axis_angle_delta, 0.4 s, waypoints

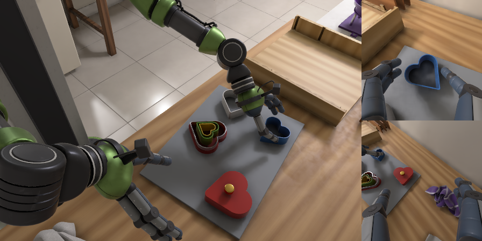R 583 -190 230, 62 34 -70, 57 -82 11, 126, tips 0 -75 146, 12 74 147, -12 74 147. L 683 220 55, 67 24 -70, 26 -96 -9, 81, tips 0 49 145, 12 -49 147, -12 -49 147. Camera 721 -383 709, -32 56 -77, 86 50 0

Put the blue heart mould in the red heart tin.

right position: 0.0 0.0 0.0
left position: -0.1 0.0 -0.7; rotation: -0.36 0.55 -0.76 0.5; gripper: 6.9; thumb: 0.0 -0.9 0.0; index: 0.0 0.7 0.0; middle: 0.0 0.6 0.0
